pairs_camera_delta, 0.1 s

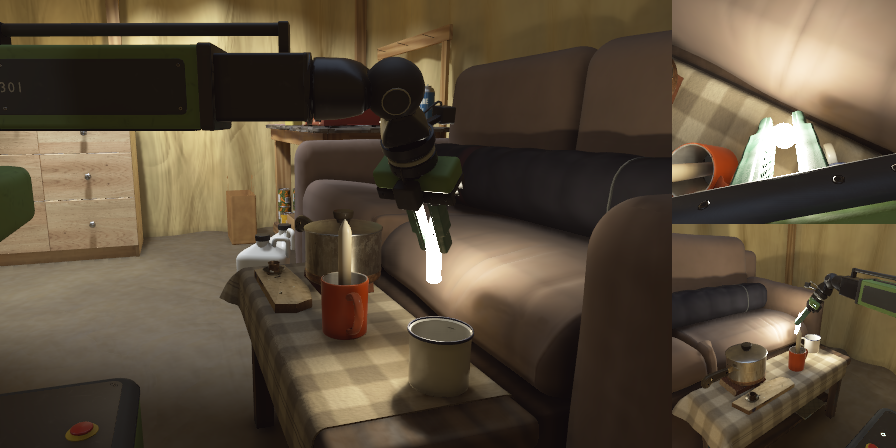R 148 26 775, 31 73 61, 82 12 -56, 20. Camera 359, 0 -98 -20

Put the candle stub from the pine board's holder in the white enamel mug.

position x=+3 y=+19 z=-61 rotation rx=-2.5 ry=+3.4 rz=+2.2 grip=-20
